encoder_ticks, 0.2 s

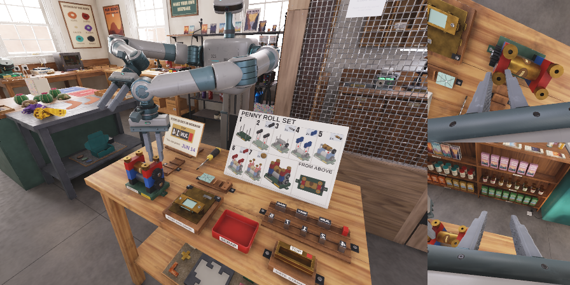R joints 103 42 -106 116 -140 65 84, 754 -180 318, 81 7 -58, 10 -100 1, 48. L joints 89 9 -97 60 -88 83 81, 741 41 146, 0 1 -100, 51 -86 -1, 26. Torso joints 805. Base. Camera 1173 557 538, -76 -46 -46, -51 86 -1
3220,2525,844,3362,449,2787,3009,48,3057,2155,946,2729,1049,2997,2973,26,805,0,0,2048

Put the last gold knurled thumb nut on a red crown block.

3220,2525,844,3362,450,2786,3009,48,3054,2157,951,2734,1042,2996,2549,17,805,0,0,2048
